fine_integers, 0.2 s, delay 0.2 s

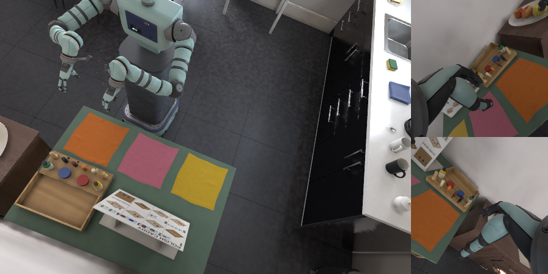R 552 -111 1127, 0 0 -100, 100 0 0, 81, tips 13 -10 103, 18 89 104, 3 90 105. L 553 105 1127, 0 1 -100, -100 0 0, 42, tips 13 -12 104, 17 -67 105, 3 -67 106. Base. Camera 1030 599 2214, -45 -2 -89, -41 89 19
55238,-11061,112671,-22213,-22200,-50,8060,1265,-1037,10329,1781,8898,10428,341,8963,10528,55343,10480,112736,-22156,22184,47,4185,1296,-1224,10423,1748,-6663,10531,343,-6675,10554,0,0,0

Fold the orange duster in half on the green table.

55248,-10957,112676,-22222,-22211,-39,8060,1258,-1031,10331,1785,8896,10429,337,8960,10529,55353,10585,112720,-22162,22188,38,4220,1305,-1202,10423,1739,-6611,10526,348,-6620,10548,508,-2266,647
